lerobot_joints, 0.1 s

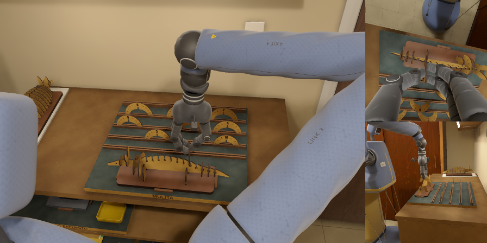R joints 129 44 -115 126 -71 26 74, 601 -190 163, -2 8 -100, -13 99 9, 0, tips 0 -11 176, 15 9 178, -15 9 177. Torso joints 587. Base. Camera -147 -307 905, 75 13 -65, 14 -99 -4
{"j1.pos": 129.3, "j2.pos": 43.8, "j3.pos": -115.3, "j4.pos": 126.4, "j5.pos": -71.3, "j6.pos": 25.8, "j7.pos": 73.7, "grip.pos": 0, "thumb_x.pos": 0.0, "thumb_y.pos": -10.6, "thumb_z.pos": 175.7, "index_x.pos": 15.2, "index_y.pos": 9.2, "index_z.pos": 177.6, "middle_x.pos": -15.2, "middle_y.pos": 9.5, "middle_z.pos": 177.5, "t1.pos": 587.2, "forward.pos": 0.0, "left.pos": 0.0, "turn_left.pos": 0.0}

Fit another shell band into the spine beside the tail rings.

{"j1.pos": 128.2, "j2.pos": 46.4, "j3.pos": -116.0, "j4.pos": 128.5, "j5.pos": -71.7, "j6.pos": 23.5, "j7.pos": 79.5, "grip.pos": 0, "thumb_x.pos": 0.0, "thumb_y.pos": 17.2, "thumb_z.pos": 160.1, "index_x.pos": 15.2, "index_y.pos": -11.6, "index_z.pos": 166.8, "middle_x.pos": -15.2, "middle_y.pos": -12.5, "middle_z.pos": 166.5, "t1.pos": 587.3, "forward.pos": 0.0, "left.pos": 0.1, "turn_left.pos": 0.0}
